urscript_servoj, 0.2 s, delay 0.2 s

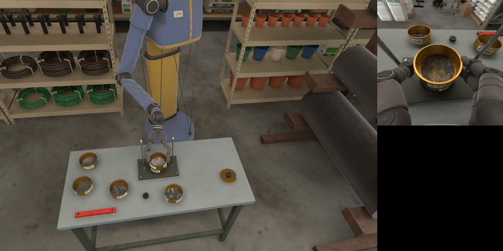R joints -5 24 0 102 19 -50 113, 762 -585 83, 71 -45 -55, -53 -85 1, 97, tips 0 -65 177, 15 54 178, -15 54 178. Torso joints 931. Base. Camera 1546 -1018 1345, -53 44 -73, 58 81 8
servoj([-0.0928, 0.4146, 0.0076, 1.7822, 0.3338, -0.8709, 1.9809])
rq_move(93)
set_thumb([0.000, -0.065, 0.177])
set_index([0.015, 0.054, 0.178])
set_middle([-0.015, 0.054, 0.178])
set_torso([0.931])
set_base([0.000, 0.000, 0.0000])

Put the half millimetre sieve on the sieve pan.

servoj([-0.1103, 0.4191, 0.0004, 1.8066, 0.3516, -0.8798, 1.9761])
rq_move(78)
set_thumb([0.000, -0.070, 0.177])
set_index([0.015, 0.059, 0.179])
set_middle([-0.015, 0.059, 0.179])
set_base([0.000, 0.000, 0.0003])
